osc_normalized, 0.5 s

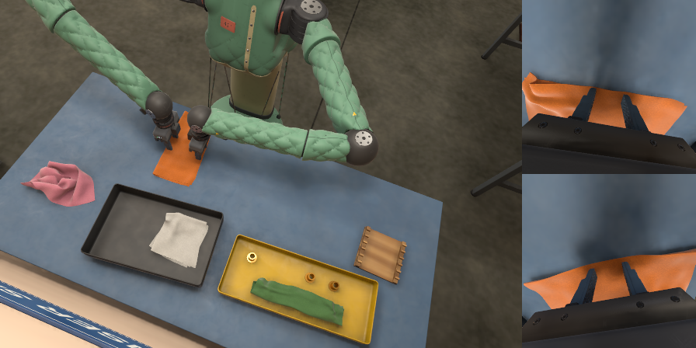R 612 -78 14, 0 7 -100, -100 -8 0, 46. L 607 39 15, 1 -7 -100, 100 6 0, 46. Base. Camera 1150 373 1089, -45 -8 -89, -35 93 9

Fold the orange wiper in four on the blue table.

[0.008, -0.002, 0.003, -0.003, -0.003, 0.002, 0.28, 0.001, 0.000, 0.003, 0.000, 0.000, 0.000, 0.29, 0.000, 0.000, 0.000]
